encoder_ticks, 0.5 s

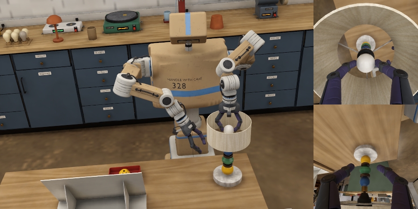R joints 104 15 -113 111 -37 -12 27, 387 13 167, 23 51 -83, -91 41 0, 55, tips 0 -36 146, 0 35 147. L joints 134 1 -131 81 -57 48 -111, 441 132 295, 0 0 -100, -17 -99 0, 40, tips 0 29 146, 0 -28 147. Torso joints 493. Base. Camera 1934 -183 1328, -86 0 -51, 4 100 -7
3229,2216,765,3316,1623,1906,2354,55,0,-36,146,0,35,147,3574,2060,556,2970,1398,2589,781,40,0,29,146,0,-28,147,493,0,0,2048

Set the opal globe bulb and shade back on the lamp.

3228,2216,764,3315,1624,1907,2352,55,0,-36,146,0,36,147,3593,2052,520,2988,1460,2603,371,50,0,35,146,0,-34,147,493,0,0,2048
